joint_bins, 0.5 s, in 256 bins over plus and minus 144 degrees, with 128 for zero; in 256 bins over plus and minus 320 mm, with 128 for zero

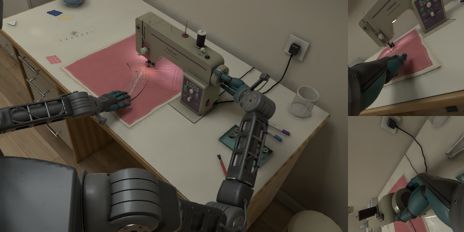R joints 3 41 32 90 73 -58 89, 579 -579 187, 79 62 0, 45 -57 -69, 68, tips 16 4 125, 21 87 125, 3 87 125, -13 82 122. L joints 65 -3 -91 60 36 -40 47, 599 -196 -21, 13 -11 -99, -79 59 -17, 30, tips 55 -104 75, 27 -143 96, 5 -154 101, -17 -145 97. Torso joints 336. Base. Camera -243 -246 924, 65 -14 -74, -13 -99 7

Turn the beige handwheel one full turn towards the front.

128 118 131 126 144 145 74 141 127 128 128 128 128 128 128 128 128 128 128 128 128 128 128 128 128 128 128 40 128 128 128 128 128 128 128 129 129 128 128 128 128 128 128 128
